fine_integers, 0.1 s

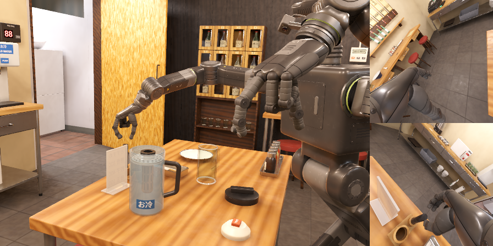R 594 -431 175, 0 0 -100, 92 -40 0, 31, tips 16 24 125, 24 70 125, 6 69 125, -10 41 66, -21 39 59. L 461 379 388, -1 0 -100, -99 -11 0, 96, tips 15 12 123, 23 -106 124, 6 -106 125, -10 -40 66, -21 -39 60. Base. Camera 740 802 483, -30 -93 -20, -95 30 4
59395,-43066,17495,-26245,-17187,33,3076,1554,2389,12451,2376,6986,12498,621,6944,12543,-1038,4072,6601,-2131,3935,5916,46055,37875,38802,23349,-21002,-94,9600,1507,1228,12299,2321,-10557,12428,590,-10618,12530,-972,-4037,6633,-2096,-3875,5998,0,0,0

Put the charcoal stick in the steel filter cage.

59455,-43570,17263,-26296,-17141,-6,3033,1542,2393,12454,2374,6992,12496,622,6937,12546,-1040,4070,6612,-2098,3939,5920,46027,37886,38814,23347,-21001,-101,9600,1502,1199,12308,2261,-10566,12424,545,-10619,12530,-977,-4059,6622,-2140,-3896,6059,-8,-16,0
